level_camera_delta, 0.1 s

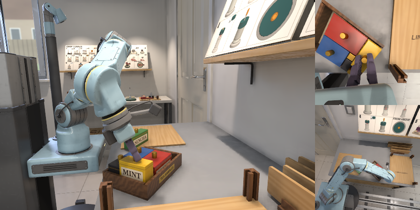R -57 198 454, 39 92 8, 30 -4 -95, 13. Base. Camera 291, 0 16 99, 100 2 0

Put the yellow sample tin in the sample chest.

R500505499500500500493 B500500500
